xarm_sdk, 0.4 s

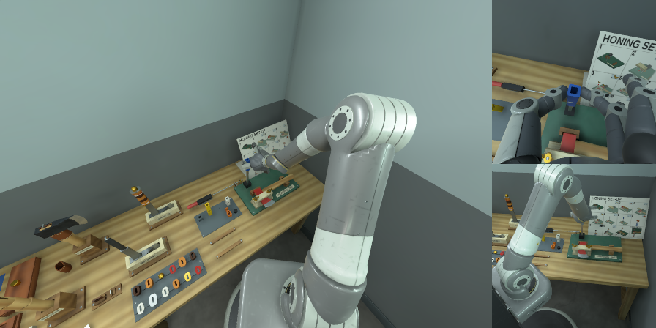R 657 218 255, 56 55 -62, 73 -69 4, 17, tips 0 -21 174, 30 96 176, 0 19 177, -30 94 176. Base. Camera 20 165 917, 68 7 -73, 10 -99 0
arm.set_servo_cartesian([656.8, 218.3, 255.4, 176.2, -51.5, 49.7])
arm.set_gripper_position(93)
arm.move_thumb(0.0, -21.3, 174.4)
arm.move_index(30.3, 95.7, 176.2)
arm.move_middle(0.0, 18.6, 177.4)
arm.move_ring(-30.3, 94.2, 175.9)
base.move(0.0, 0.0, 0.0)

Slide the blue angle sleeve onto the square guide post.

arm.set_servo_cartesian([657.0, 218.2, 249.1, 176.1, -51.5, 49.7])
arm.set_gripper_position(12)
arm.move_thumb(0.0, -7.5, 168.8)
arm.move_index(30.3, 95.6, 176.3)
arm.move_middle(0.0, -5.9, 166.1)
arm.move_ring(-30.3, 94.3, 175.8)
